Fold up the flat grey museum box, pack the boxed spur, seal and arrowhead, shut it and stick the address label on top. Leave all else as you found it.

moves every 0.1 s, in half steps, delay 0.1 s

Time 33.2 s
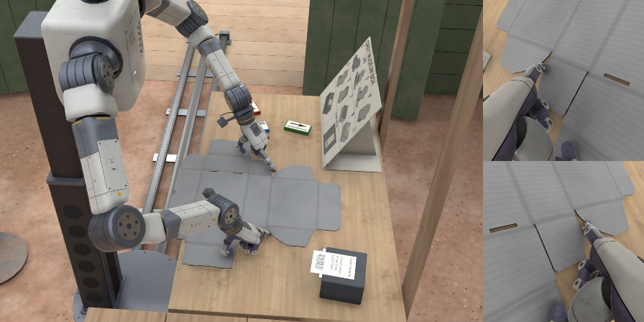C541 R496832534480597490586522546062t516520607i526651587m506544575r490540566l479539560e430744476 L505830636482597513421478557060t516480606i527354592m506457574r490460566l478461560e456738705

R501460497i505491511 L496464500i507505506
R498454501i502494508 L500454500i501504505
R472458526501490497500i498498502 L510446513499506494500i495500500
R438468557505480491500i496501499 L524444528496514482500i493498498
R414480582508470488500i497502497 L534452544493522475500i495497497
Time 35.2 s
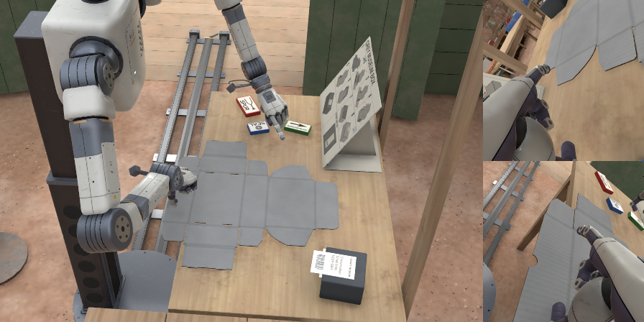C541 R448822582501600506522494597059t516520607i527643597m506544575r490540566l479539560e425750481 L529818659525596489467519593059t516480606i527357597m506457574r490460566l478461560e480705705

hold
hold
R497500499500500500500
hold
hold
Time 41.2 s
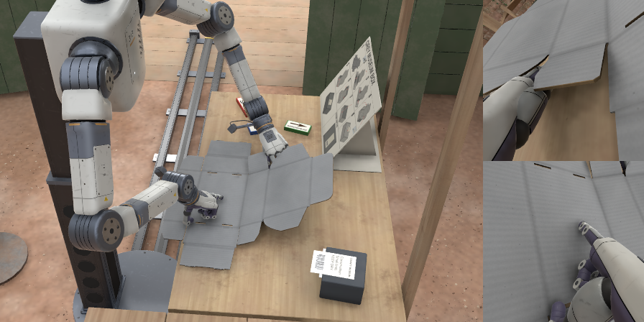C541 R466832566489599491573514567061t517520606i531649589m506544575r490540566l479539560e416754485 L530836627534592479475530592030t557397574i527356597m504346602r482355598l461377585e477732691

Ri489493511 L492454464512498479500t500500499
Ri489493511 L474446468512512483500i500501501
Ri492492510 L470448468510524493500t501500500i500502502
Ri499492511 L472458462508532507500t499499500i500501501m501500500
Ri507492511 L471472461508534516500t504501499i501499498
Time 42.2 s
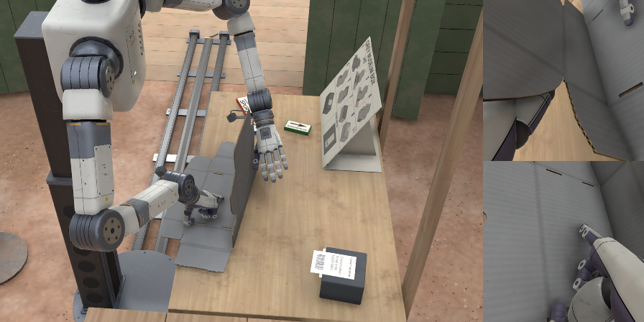C541 R466832566489599491572514568060t516521606i527648590m506544575r490540566l479539560e417755485 L519821611520596480504520598030t553396574i527355595m505346602r482355598l461377585e494710681

Ri508500499 L440506495512516530500t506502499e524474458
Ri503499501 L434512495507510521500t507502500e503500492
Ri494498504 L433516494504506509500e485522520
L447516496501504502500e480526529
Ri492496507 Lt504501500e487516519
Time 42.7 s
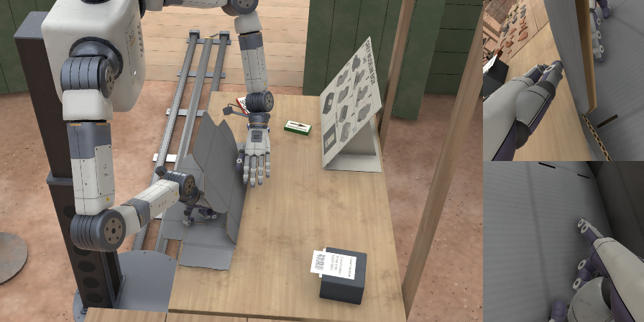C541 R466832566488599490572515568060t516521606i533650588m506544575r490540566l479539560e417754485 L504823610501599486511514598029t556396573i527357597m505346602r482355598l461377585e495710679

Ri489494508 Lt503501500
Ri490493510 Lt504501501
Ri489492510 L518498501t505502500
R498522492i489492510 L544490504502498499500t506503501e505490496
L561488507499496494500t505502501e497498508
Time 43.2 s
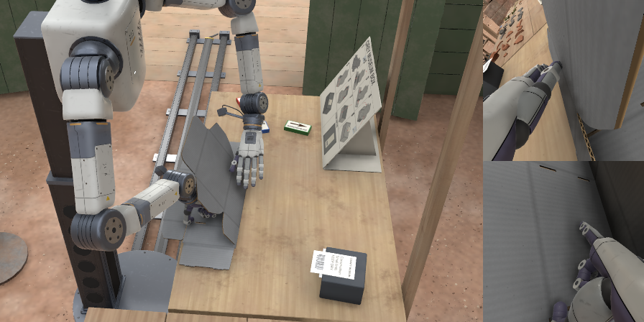C541 R466832567488599490571515569061t515521606i528649590m506544575r490540566l479539560e417754485 L503823610500599485511515598028t553395574i527357597m505346602r482355598l461377585e495710680

Ri491492510 L560492505496494486500t505503501e484512527
L549498506494492483500t503501500e477524535
L547500507495490480500t502501500e476526533
L544502508494486478500
L540506510493482475500
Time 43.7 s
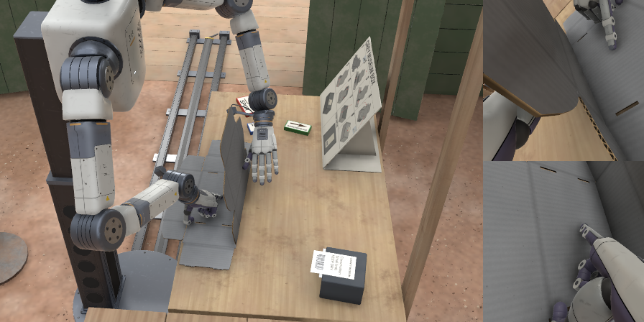C541 R466832567489599491571514569060t515520606i525648592m506544575r490540566l479539560e417754485 L517821611513598483506516598030t558397574i527357597m505346602r482355598l461377585e490714686

L537510514492478473500
L539512517494476472500t501500500
L539514532493474475500t499500500
L541516551494470477500t498499500
L536516578494472483500t499500500
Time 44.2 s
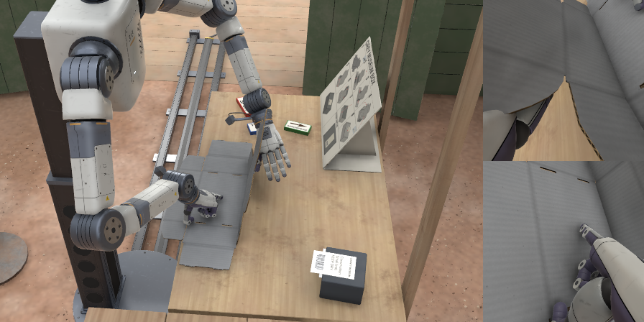C541 R466832567489599491571514569060t515520606i525648592m506544575r490540566l479539560e417754485 L526823616536592482491522597031t559397574i527357597m505346602r482355598l461377585e474729698

L532510598497478488500t498499500
L527504611497486493500t501500500
L522502613t499499500
L517502613
L517500613500498500500
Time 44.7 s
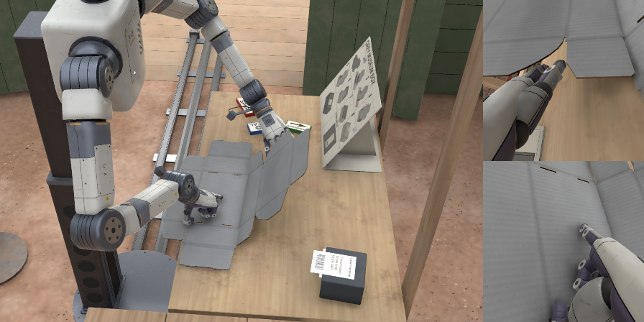C541 R466832567489599491571514569060t515520606i525648592m506544575r490540566l479539560e417754485 L533824640545588485480526594030t557397574i527357597m505346602r482355598l461377585e464729707

L505496606503498505500
L490490593506498513500
R498514490 L471482571509500524500
R498502490 L457476549512500532500
R500486491i502499501 L447472533512500536500
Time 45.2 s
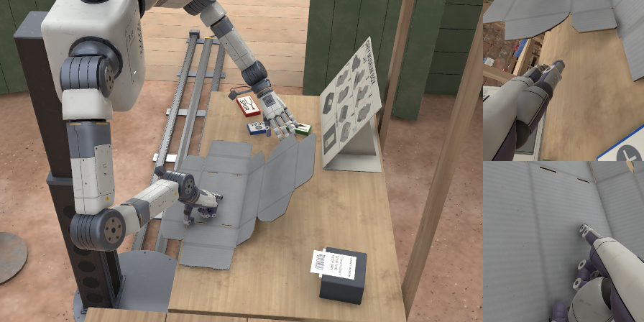C541 R466832567489599491571514569060t515520606i525648592m506544575r490540566l479539560e417754485 L531823662539591488478522595030t556396574i527357597m505346602r482355598l461377585e463721713

R499474494i509500499 L443470524513500538500
R498476496i510503496 L455478517509498529500
Ri506503495 L478488510505498515500
Ri499502497 L493500503
R501500502i497500500
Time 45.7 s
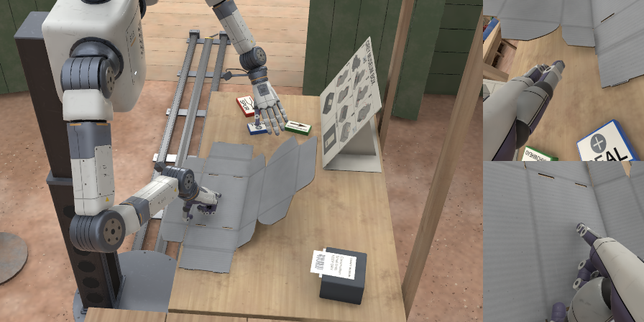C541 R465828565488599489572517568060t516520606i531646593m506544575r490540566l479539560e417754484 L519817668515599496473508596030t556396574i527357597m505346602r482355598l461377585e467705716

Ri497501499
hold
L500500500t502501501i499501502
Ri499500500 Lt517516510i498508510m499506506r500502502
R500500500 Lt522544528i496521519m499517514r502508508l501502504
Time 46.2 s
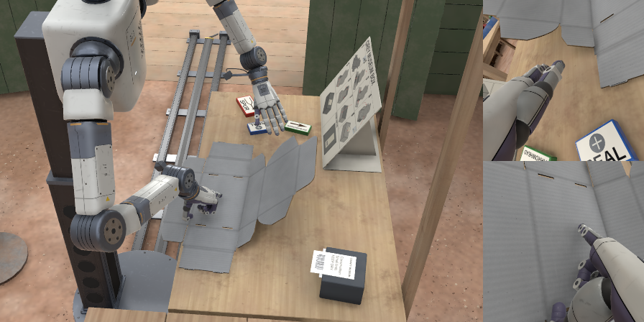C541 R465828566487599489572517568060t516520606i528647593m506544575r490540566l479539560e417754484 L519817668515599496473508596030t556396574i527357597m505346602r482355598l461377585e467705716

Lt504573543i495530523m499533520r503521517l504505507
Ri500499501 L500500500t462591542i496529518m500534515r504524517l508511512
Lt442578524i498517508m500529509r503521513l509513512
Ri500499501 Lt454543508m500517504r502516507
Ri500498502 Lt478522497r501513505
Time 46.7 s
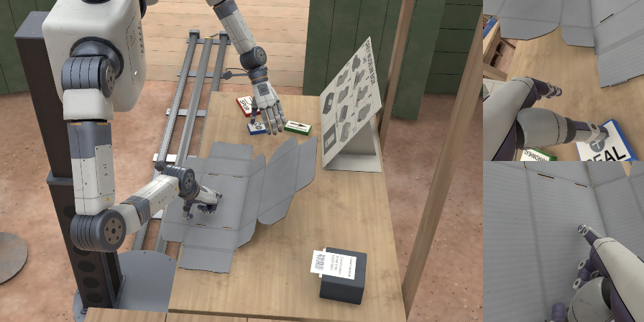C541 R465828566487599489572517568060t516520606i527645595m506544575r490540566l479539560e417754484 L519817668515599496473508596092t532499626i521394624m504388624r487382618l469389597e467705716

Lt494509497l502505504
Lt494506498
L501500493499498498500
L501500482498494496500
L500500467496490495500
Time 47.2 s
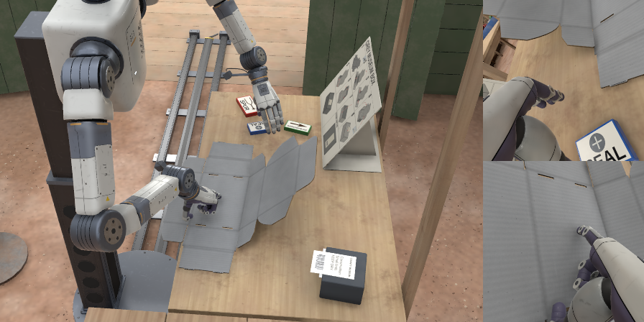C541 R465828566487599489572517568059t516520606i527643597m506544575r490540566l479539560e417754484 L520817667516599496473509596096t516513623i521398625m504394625r487393622l472396602e467706716

L501500455495486494500
L502496446494484492500
L498492444495480494500
L494488443497476495500
L489484448499474498500
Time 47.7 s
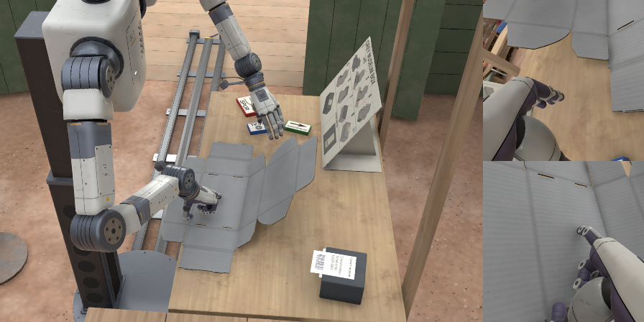C541 R465828566487599489572517568059t516520606i527643597m506544575r490540566l479539560e417754484 L520816655521598494461514591096t516513623i521398625m504394625r487393622l472396602e462711717

L481480454503474501500e460532510
L473476460504476505500e457530511
L461474468508480512500e453528513
L453470475509484515500e453524513
L443466482511488519500e453520513
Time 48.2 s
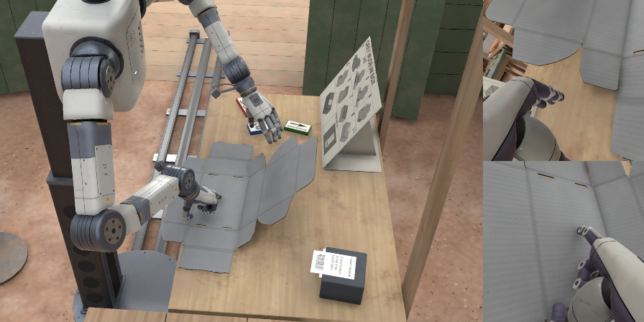C541 R465828566487599489572517568059t516520606i527643597m506544575r490540566l479539560e417754484 L515811646519598501444510582096t516513623i521398625m504394625r487393622l472396602e454717719

L437464487512494521500e453514513
L433462494511498524500e455510512
L430462497511502524500e459508510
L434462500510506522500e465504510
L439464502508510518500e468502508
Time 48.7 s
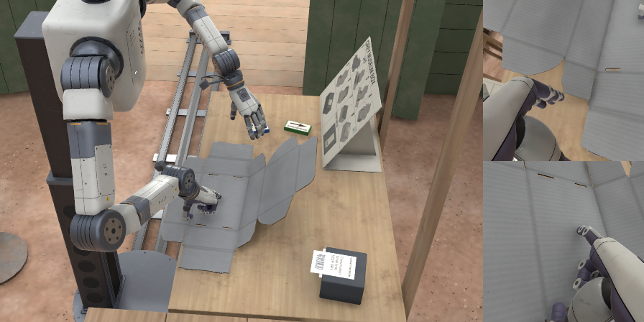C541 R465828566487599489572517568059t516520606i527643597m506544575r490540566l479539560e417754484 L497802644499599512441490580096t516513623i521398625m504394625r487393622l472396602e442721723

L448468502508510516500e475500507
L457476502506508513500e482500504
L470482503504506509500e488498503
L483490501503504505500e494500501
L494496501
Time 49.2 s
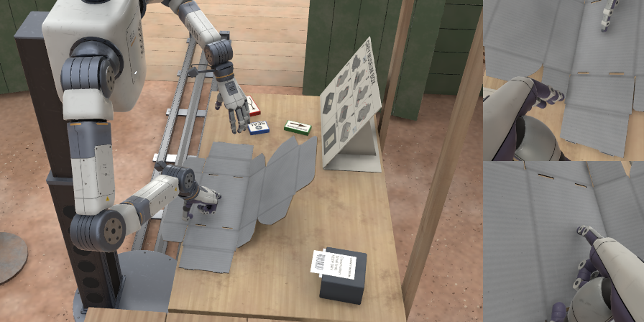C541 R465828566487599489572517568059t516520606i527643597m506544575r490540566l479539560e417754484 L486796645490598517447480583096t516513623i521398625m504394625r487393622l472396602e438720724

hold
hold
R469492490504506494500 L495512456510482508500
R439486482508512490500 L490524412519462518500
R410488482508510490500 L487528382525448521500
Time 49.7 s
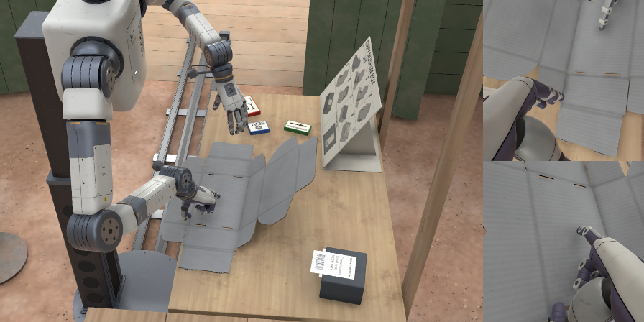C541 R460827564490599491575513565059t516520606i527643597m506544575r490540566l479539560e410752481 L484798638482596521441472576096t516513623i521398625m504394625r487393622l472396602e441731717

R404496492507506490500 L487528382526446523500
R398504499506502493500 L489528386523446525500
R397510501507500492500 L489528391522448527500
R399514501507500492500 L485528397518450529500
R397520497507500492500e415468502 L480526399517450532500
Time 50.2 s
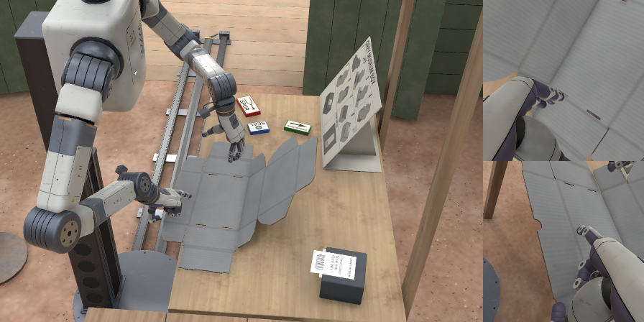C541 R437827563497600498577504564059t516520606i527643597m506544575r490540566l479539560e389745479 L480804611451584524425446538096t516513623i521398625m504394625r487393622l472396602e451756685

R400526494504500494500e422470508 L475526404512450532500
R410530491503500497500 L476524410510452531500
R442522494 L484516441506468522500
R475512498 L493508475
hold
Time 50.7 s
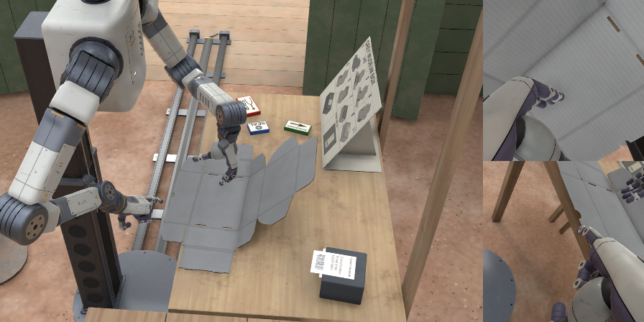C541 R420832562500600500577500564059t516520606i527643597m506544575r490540566l479539560e376740481 L475808594430570511430429510096t516513623i521398625m504394625r487393622l472396602e452763665

R501500502
hold
hold
hold
hold
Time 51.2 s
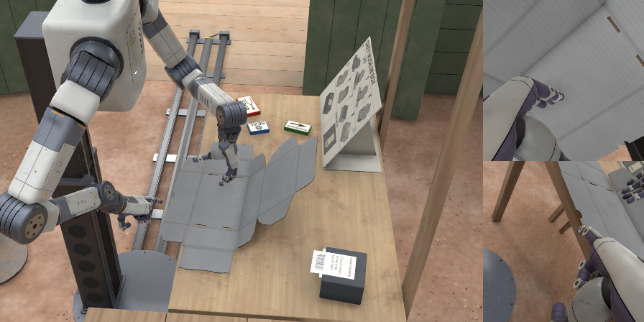C541 R420833562500600500577500564059t516520606i527643597m506544575r490540566l479539560e375740481 L475808594430570511430429510096t516513623i521398625m504394625r487393622l472396602e452763664

hold
hold
hold
hold
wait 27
R504520498 L502516499
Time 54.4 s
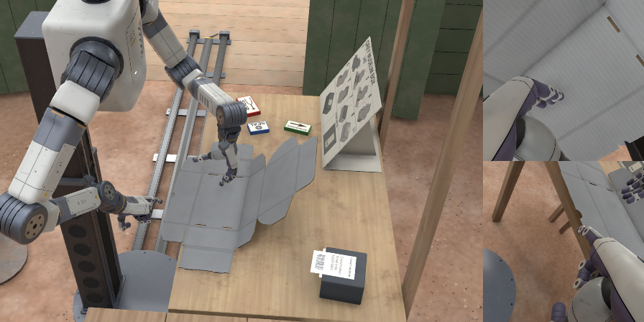C541 R420833562500600500577500564059t516520606i527643597m506544575r490540566l479539560e376740481 L475808594430570511430429510096t516513623i521397625m504394625r487393622l472396602e452763664

R507538497 L502532499
R512550497 L502540499
R514546498 L502538499
R523532498 L500532500
R529518495 L498530501
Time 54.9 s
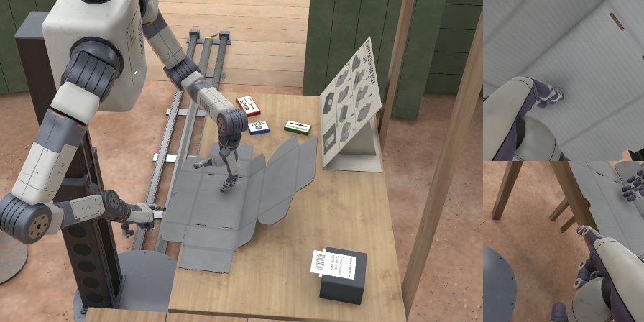C541 R423842562500600500577500564059t516520606i527643597m506544575r490540566l479539560e377745485 L475816594430570511431429510096t516513623i521397625m504394625r487393622l472396602e451764664

R531504496 L499526498
R527496496 L497524499m500498500
R516482497 L496522500
R508466498498500501500 Li501492497m501493499r501496499
R510446498495500504500 L493518503501500506500i501490497m501491499r501494498
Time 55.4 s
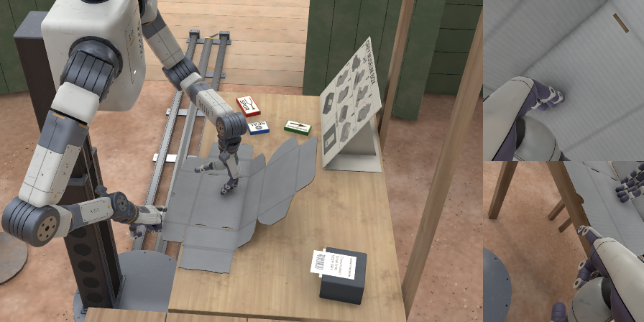C541 R427841561500600500577500564058t516520606i527643598m506544575r490540566l479539560e381746484 L476818593432572510428431510096t515513623i520402626m503400626r486398623l472396602e450764663

R519430498494500507500i499502498 Li501488496m501489498r502493498
R533422496494500507500i498504495e545482459 Li501487495m501488498r502492498
R546422494494500507500i496506493 Li502486495m501487498r501492498
R554432493495500509500i494508490 Li502485494m501486498r501492498
R559442495495500509500i494508490 Li502484494m501486498r501492498
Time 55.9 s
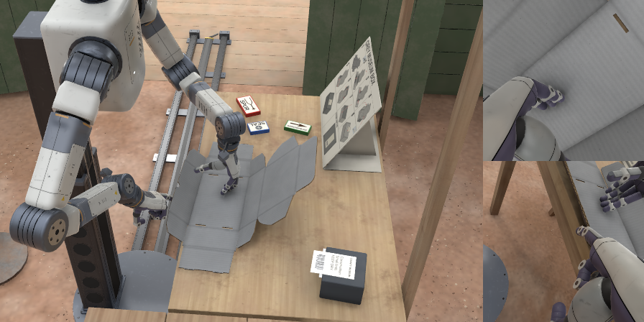C541 R432825560494600494576508564059t516520606i527643597m506544575r490540566l479539560e389742476 L476818593432573510428432510096t515513623i520400626m504398626r487396622l472396602e450764664

R559458495495502509500i495506491 Li502484493m501485497
R558472493i496503495 L495520503i502483493m500485497r501492497
R550484494499502503500i498503495 L493522503499500503500i502483492m500484497r501492497
R541492494i499503495 L490524502498500496500i502482492m500484497r501492497
R527498496i500504495 L488526503499500487500i502482492m500484497
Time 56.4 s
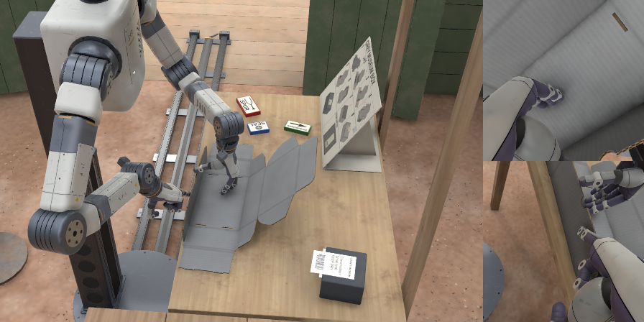C541 R443818558489599490575515564059t516520606i526644597m506544575r490540566l479539560e399743473 L475818593434574509426433510096t515513623i521398625m504397625r488394621l472396602e450764664

Ri500504495 L486530504496502482500i502482492m500483497
R511500499 L485532505496502478500i503482492
R506500499i499503495 L483534506496502478500m501483497r500496499e471502529
R495502503i498503495 L485536505498500481500i503485493m501482497r500499500
R479502499502500499500i496504495 L489534505498500486500r499504502
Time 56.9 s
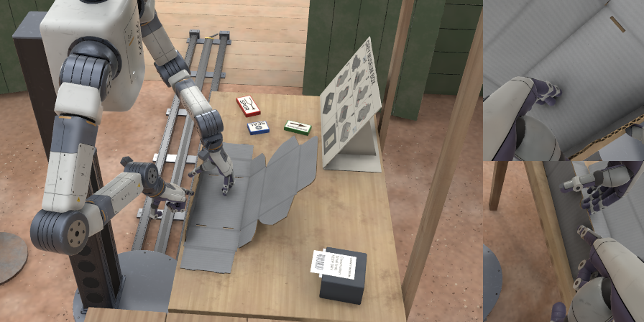C541 R444817558489599491575514564059t516520606i528645596m506544575r490540566l479539560e400743473 L473821593455589506412455513096t515513623i523384620m504397625r488387619l472396602e442765671

R469500475500488500500i495504495 L491530504499500494500i500496498m501480497r499506502
R465498444498476501500i497504495 Li499506503m502478497
R479498417497468503500i501501499 Lt500496502i498513507m502478497r500503501
R498500406495466504500i503498502 Lt500494502i498513506
R513502399495466504500 Lt500492503m502479496
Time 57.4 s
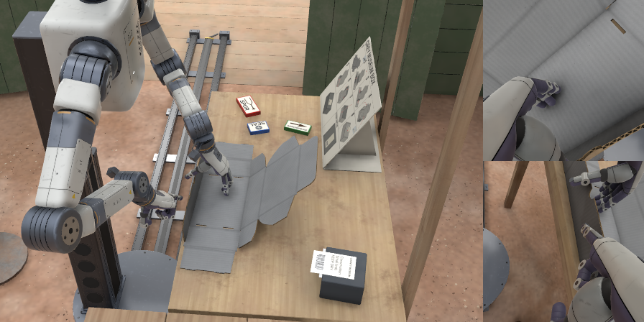C541 R438817545491599487562516577061t516520606i525647592m506544575r490540566l479539560e402729463 L472821593462592505409462513096t515519621i522391623m503396625r488393622l472396602e440765673

R516504398497466503500i502497504 L500526504501502511500t501490503m503479496
R518506397497466503500i500497504 Lt501489504
R521510398495468504500 Lt501490503m503478496
R527518401494468505500 Lt500492503i500499500
R531522411495472504500
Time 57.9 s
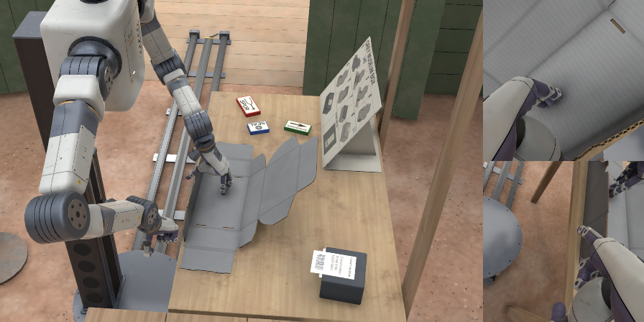C541 R441819521492598481538521590059t516520606i526643597m506544575r490540566l479539560e411711454 L472821593462592505409461513096t515513623i521395624m503396625r488393622l472396602e440765673

R526516442496482502500 Lt500492503m504478496
R514508474498492501500 Lm504478495
R505502497 Lt501491503
Lt501490503
Lt501490503m504477495
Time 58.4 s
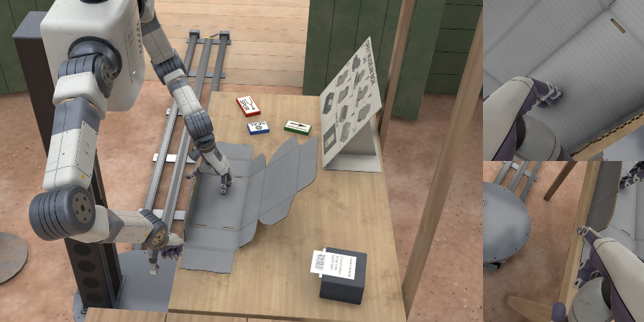C541 R444821513494598479531522593059t516520606i526643597m506544575r490540566l479539560e413708453 L472821594461592505409461513096t515512623i521394624m504395625r488393622l472396602e440765673

hold
hold
R508504498
Lm505477494
Lt502494502
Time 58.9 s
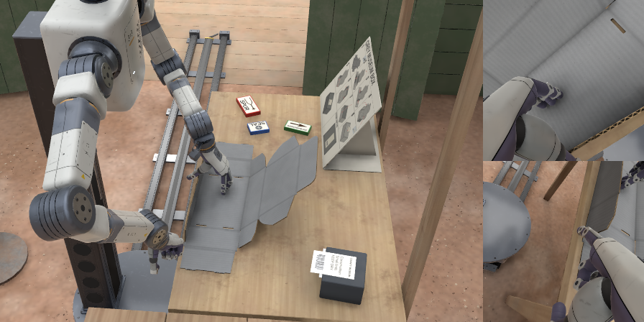C541 R444821513494598479531522592059t516520606i526643597m506544575r490540566l479539560e413708453 L472821594461592505409461513096t515510623i521394624m504396625r488393622l472396602e440765673

Lt501495501m504476494
Lt500498500m504476494
Lt499500500
Lt499502499
Lt500502500m504475494
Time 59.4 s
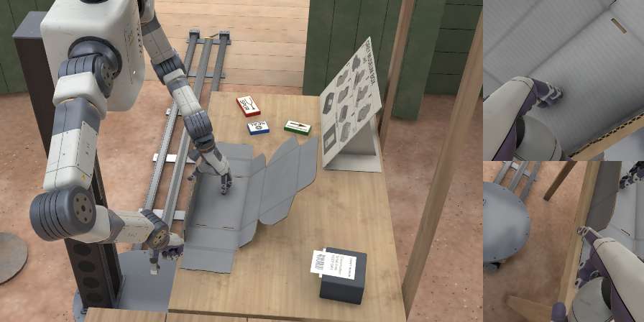C541 R444821513494597479531522593059t516520606i526643597m506544575r490540566l479539560e413708454 L472821594462592505408462513096t515509624i521394624m504396625r488393622l472396602e440765673

Lt500501500
hold
Lt500499500
R511506504 Lm504475494
R529518524499498503500 Lt500497501
R547524540
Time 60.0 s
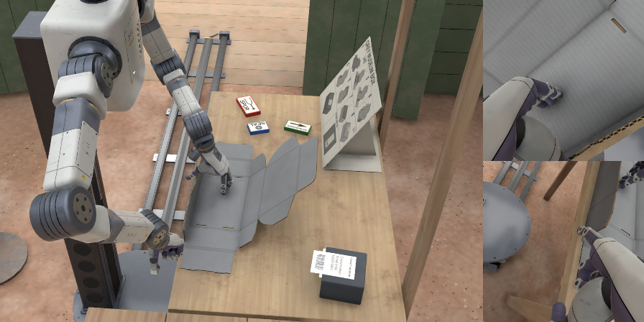C541 R445821514494597479531522593059t516520606i526643597m506544575r490540566l479539560e414711454 L472821594462593506408462512096t516513623i521394624m504396625r488393622l472396602e440765673

R561516540498496501500 Lm504474494
R566502529496496502500
R573490519493494503500
R575484518491492504500i500501499 Lt500496501m503474493
R571484529490492502500i499502497
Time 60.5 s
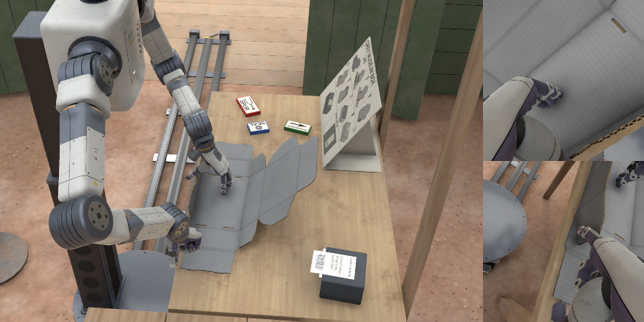C541 R459823521493596475526526593058t516520606i528642598m506544575r490540566l479539560e422720458 L472821594462592506408462512096t515513623i521394624m504396625r488393622l472396602e440765673

R561486542492492502500i498503495e549532524 Lt499496501
R548486555492490502500i497503495
R536488563492486502500i496505494 Lt499497501
R523490569492480502500i497503497
R515494566492478502500i499499502 Lt500496501
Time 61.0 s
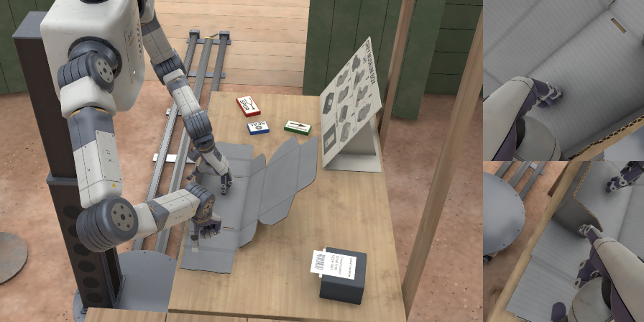C541 R470819533494594467517534593060t516520606i525645594m506544575r490540566l479539560e434729465 L472821594462592506408462513096t515512623i521394624m504396625r488393622l472396602e440765673

R500496562495476503500i502497505
R490500549496478502500i505496505
R489502529498486501500i508496504
R504504505500498500500i509497502 Lt500497501
R527508477504514500500i507501498 Lm504475494
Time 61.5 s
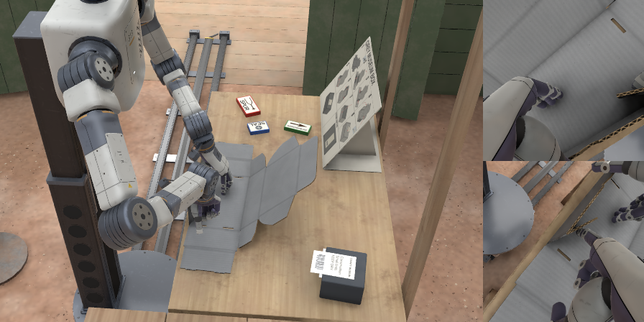C541 R469818544500593463502537593058t516520606i527641600m506544575r490540566l479539560e439735471 L472821594462592505408462513096t515510623i521394624m504396624r488393622l472396602e440765673

R549510453509522500500i503505494
R568512429515518500500i496508491
R572510414520508500500i493506493
R559506395519500498500i494500500
R540504387514498498500i497497503
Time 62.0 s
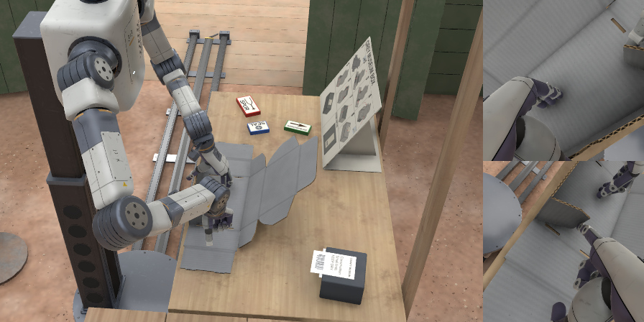C541 R481820531496596473513528595061t516520606i528647592m506544575r490540566l479539560e436727465 L472821594462592505408462513096t515511623i521394624m504396624r488393622l472396602e440765673

R533502381508496498500i500497504 Lt501496500m504476494
R539504389504494500500
R563510413501492502500 Lm504476495
R585522441501490502500
R595536471500488500500 Lt499500500
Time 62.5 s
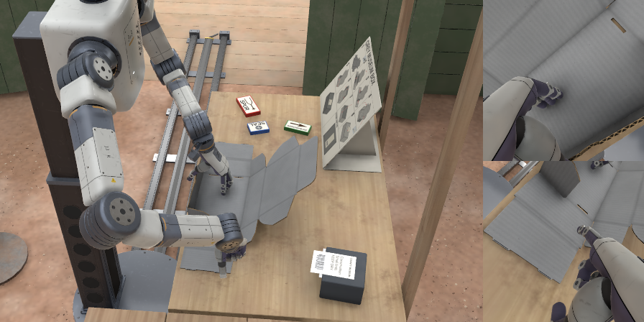C541 R489820507498597478510522597059t516520606i527644597m506544575r490540566l479539560e434722461 L472821594462592506408462512096t516508623i521394624m504396624r488393622l472396602e440765673

R588542495500490500500
R561538522498492501500
R531526543e537522531 Lm503476495
R505516553498500501500e517508514
R493506547499504498500
